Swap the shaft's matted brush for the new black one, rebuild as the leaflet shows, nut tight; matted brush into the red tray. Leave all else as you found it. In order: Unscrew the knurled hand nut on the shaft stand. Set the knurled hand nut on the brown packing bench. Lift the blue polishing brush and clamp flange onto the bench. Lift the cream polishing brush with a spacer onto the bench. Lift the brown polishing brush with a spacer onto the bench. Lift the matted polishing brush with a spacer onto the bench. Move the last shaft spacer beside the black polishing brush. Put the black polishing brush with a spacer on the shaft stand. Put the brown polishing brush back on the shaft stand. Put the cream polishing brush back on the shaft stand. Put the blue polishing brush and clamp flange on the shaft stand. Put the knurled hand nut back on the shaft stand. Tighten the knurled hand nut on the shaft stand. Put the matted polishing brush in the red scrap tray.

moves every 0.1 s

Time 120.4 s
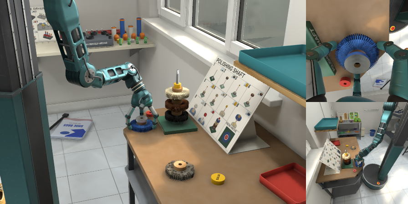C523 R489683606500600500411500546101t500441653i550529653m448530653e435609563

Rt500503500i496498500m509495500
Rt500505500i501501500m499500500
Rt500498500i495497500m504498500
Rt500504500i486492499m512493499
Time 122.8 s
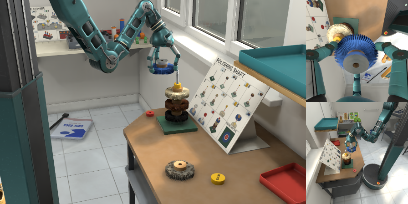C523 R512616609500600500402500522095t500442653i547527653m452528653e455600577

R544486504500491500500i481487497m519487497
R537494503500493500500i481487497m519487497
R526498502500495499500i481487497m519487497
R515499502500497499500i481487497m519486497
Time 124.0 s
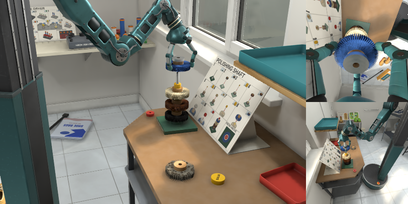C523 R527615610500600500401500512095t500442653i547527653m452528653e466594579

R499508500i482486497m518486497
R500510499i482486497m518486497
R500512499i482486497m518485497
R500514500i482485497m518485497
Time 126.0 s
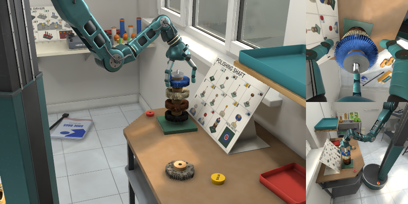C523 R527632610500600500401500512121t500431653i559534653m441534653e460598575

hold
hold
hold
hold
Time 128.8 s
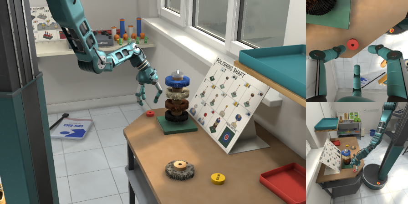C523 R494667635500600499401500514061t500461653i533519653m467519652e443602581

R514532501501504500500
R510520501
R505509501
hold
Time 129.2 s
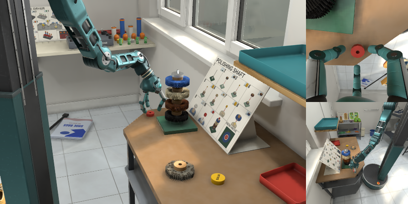C523 R498677635500600500401500517061t500461653i533519653m467519652e447600584

hold
hold
hold
R500504500
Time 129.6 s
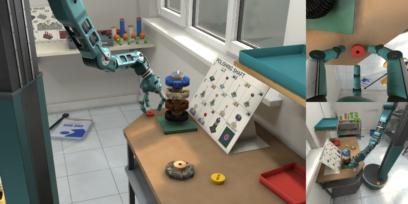C523 R498677635500600500401500517061t500461653i533519653m467519652e447600584

R499508500
R498511500
R498511500
R500511500
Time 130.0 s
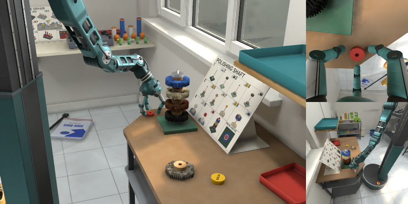C523 R497681635500600500401500517061t500461653i533519653m467519652e448599586

R500509500500501500500
R500505500
hold
hold
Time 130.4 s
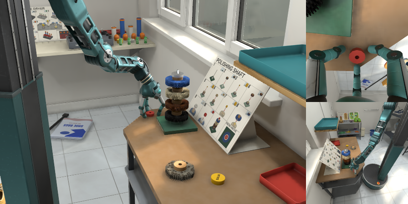C523 R497683635500600500402500518061t500461653i533519653m467519652e449598587

Rt500503500i498499500m502499500
Rt500509500i493496500m507496500
Rt500512500i490494500m510494500
Rt500512500i490494500m510494500
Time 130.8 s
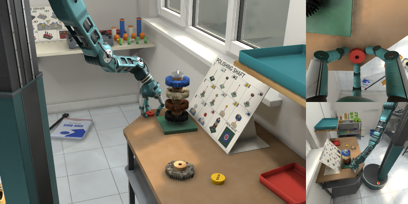C523 R497683635500600500402500518044t500470653i526515653m473515652e449598587

Rt500512500i489494500m510494500
Rt500503499i497498499m503498499
Rt500506497i492495496m508496496
Rt500511495i486492493m514492493
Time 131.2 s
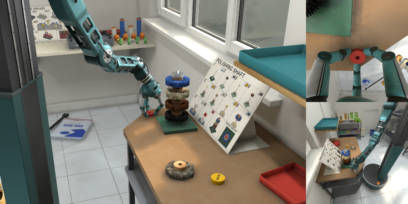C523 R497683635500600500402500518034t500475652i522513652m478513652e449598587

Rt500513495i484491492m516491493
Rt500512495
hold
hold
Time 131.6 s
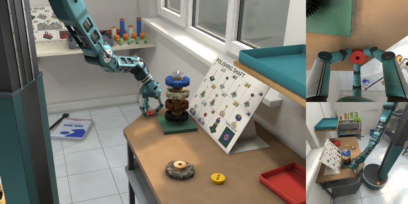C523 R497683635500600500402500518033t500476652i522513652m478513652e449598587

R500493500
R500486501
R500476503
R499467506
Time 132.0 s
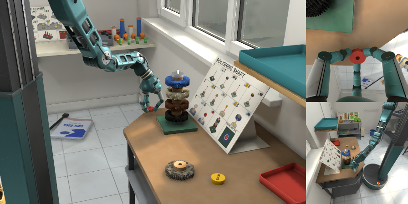C523 R498676636500600500402500518033t500476652i522513652m478513652e447599585

R499458511500498500500
R499452515500497500500
R499447513500493500500
R499445507500488500500
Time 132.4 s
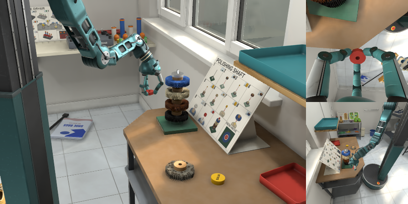C523 R497655641500600501401500511033t500476652i522513652m478512652e446599585

R500445502499485500500
R501445500499484501500
R502444499500484501500
R503445496500484500500
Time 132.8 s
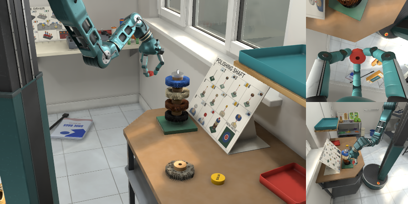C523 R497635641500600501400500491033t500476652i522513652m478512652e447599586

R510449489500485500500
R519456481499486500500
R529469471499490501500
R535483464500495501500
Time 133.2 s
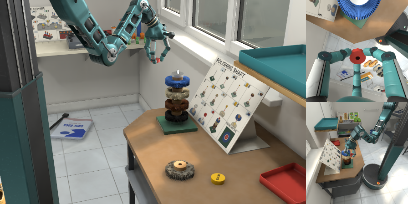C523 R506616632500600500404500471033t500476652i522513652m478512652e454597586

R539493461500498500500
R539498461
R536500463
R532500466
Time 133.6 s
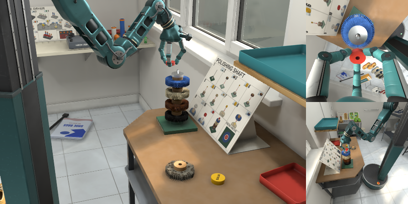C523 R520615618500600500405500470033t500476652i522513652m478512652e462596579

R524500475
R515500485
R506500493
hold
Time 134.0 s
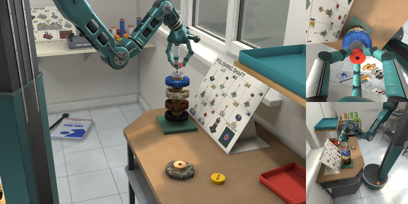C523 R527615610500600500405500470033t500476652i522513652m478512652e465596575

hold
hold
R501503500
R502506500
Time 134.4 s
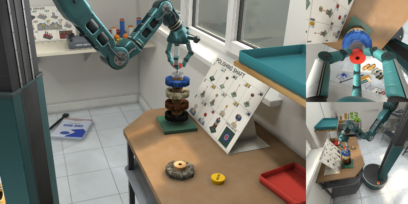C523 R527615610500600500405500470033t500476652i522513652m478512652e465596575

R502508500
R500508500
R500508500
R500508500500501500500
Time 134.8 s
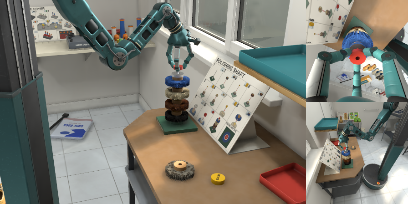C523 R528618610501600500405501470032t500476652i522512652m479512652e465596575

R500508500500508501500
R500508500499515501500
R500508500499518501500
R500508500499519501500
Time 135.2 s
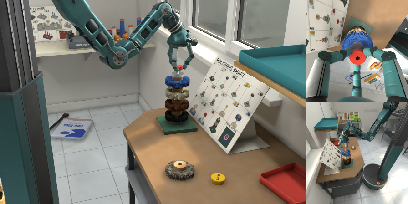C523 R528618610501600501401501486032t500476652i522513651m479512651e464596576

R500507500499519501500
R500507500499519501500
R500507500499519500500
R500507500499520500500
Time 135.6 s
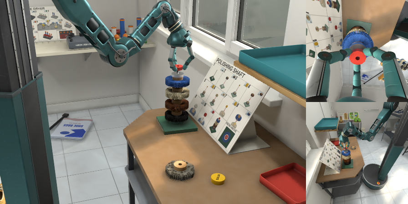C523 R528618610501600501401501513032t500476652i522513651m479512651e465595579

R499507500499519501500
R500507500499519501500
R500507499499519501500
R500501499500520500500
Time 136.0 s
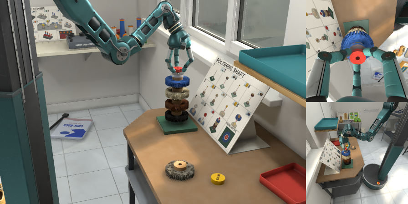C523 R528620610500600500408500539032t500477652i522513651m478513652e466593581

R500499498500519500500
R500499499500519500500
R500499499499519500500m516492492
R500499499499518500500t500508497i489494496m512494495
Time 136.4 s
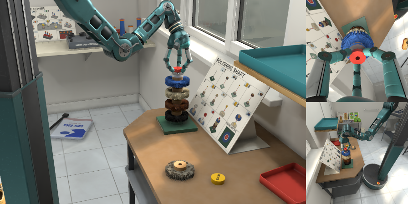C523 R527620610500600500424500565032t500476652i522512652m478513652e468591583

R500499499500511500500t500503499i496498499m504498499
Rt500499500i501500500m499500500
R500499499500501500500t500499500m499501500
R500500499t500498500i501501500m499501500
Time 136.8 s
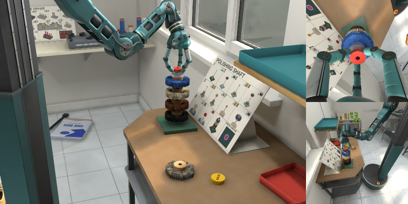C523 R527620610500600500429500570036t500475652i523513652m476514652e468590584

Rt500498500i502501500m499501500
Rt500494500i505503500m496502500
Rt500493500i506503500m494504500
Rt500494500m495503500
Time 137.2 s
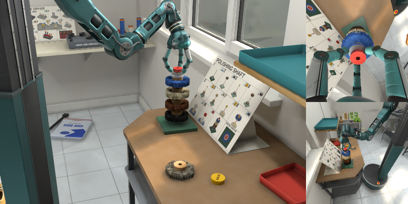C523 R527620610500600500429500571048t500469652i528516652m472516653e468590584

Rt500496500
R500500500500497500500
R500500500500482500500
R500500500500465500500
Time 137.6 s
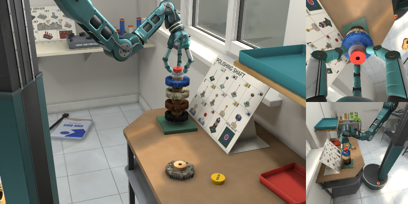C523 R527620610500600500418500558052t500466652i529517652m470517653e468591583

R500500499500456500500
R500500499500458500500
R500500499500473500500
R500500500
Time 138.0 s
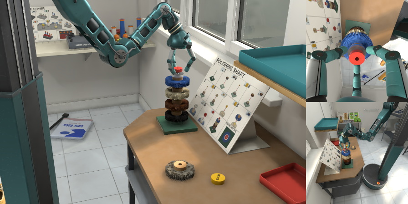C523 R527620610500600499401500513052t500466652i529517652m470517653e464595578

hold
hold
R489499495
R479498490501500500500
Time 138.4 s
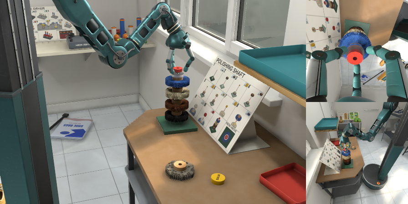C523 R525620609500600500401500513052t500466652i529517652m470517653e463596578

R476498490
R478499494t500501500
R480500501
R481501509t500507499
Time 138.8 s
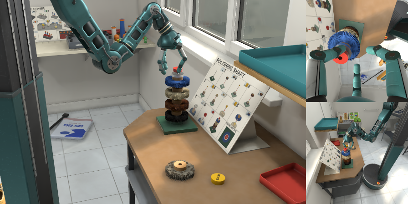C523 R517619606500600500401500514056t500460653i529517652m470517653e458600575

R485501518t500508499
R490500524t500509499
R500500528
R510501525
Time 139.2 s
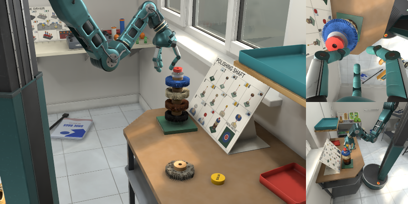C523 R513619613500600500401500514048t500472651i529517652m470517653e456599578

R518502516t500496501
R520501506t500496501
R521500496t500493501
R519500489t500491502
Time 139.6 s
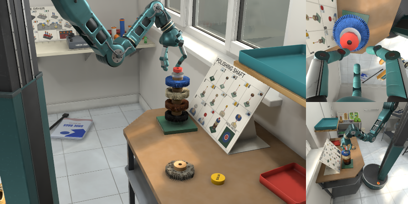C523 R521619617500600501401500512048t500471651i529517652m470517653e461596581

R515500482t500490502
R509500476t500492501
R500500475
R492500478
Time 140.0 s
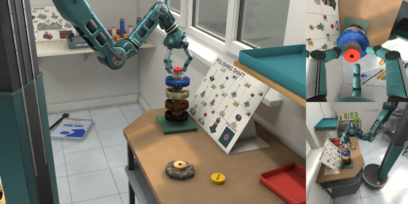C523 R523619609500600500401500513055t500462653i529517652m470517653e462597578

R485500487t500503500
R481500495t500504500
R481500503t500504500
R482501509t500507499
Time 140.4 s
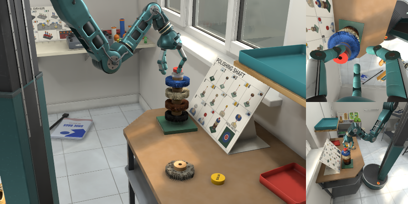C523 R517619606500600500401500514056t500460654i529517652m470517653e458600575

R485501517t500508498
R490501524t500509498
R499500528t500507498
R509500527t500500501
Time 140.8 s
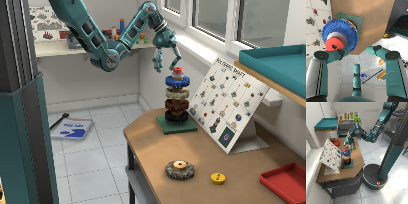C523 R513619614500600500401500514048t500472650i529517652m470517653e456599578

R517501518t500497501
R521501506t500496501
R521500496t500494501
R519499489t500492502
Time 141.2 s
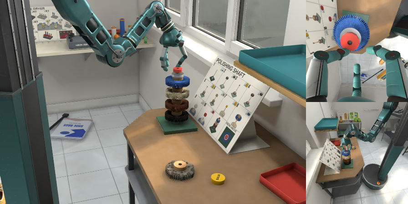C523 R521620617500600500401500512049t500470651i529517652m470517653e461596581

R514500482t500492502
R509500477t500493502
R500501476
R492500479
